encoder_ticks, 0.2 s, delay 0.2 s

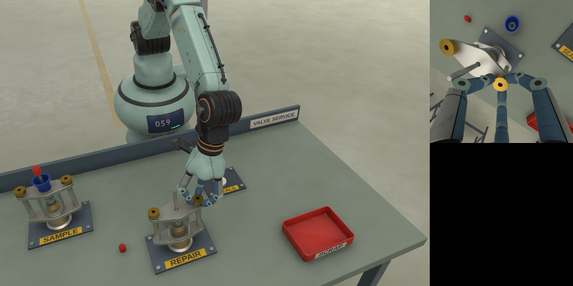R joints 1 44 77 -15 55 -83, 601 -60 965, 1 -21 -98, -3 98 -21, 22, tips 0 -21 146, 17 7 144, -15 10 144. Torso joints 315. Base. Camera 1126 -243 1566, -73 31 -61, 40 92 0
2056,2549,2923,1876,2671,1098,22,0,-21,146,17,7,144,-15,10,144,315,0,0,2048

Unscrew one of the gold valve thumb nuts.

2055,2551,2921,1869,2674,493,7,0,-7,139,1,2,137,-2,0,137,315,0,0,2048
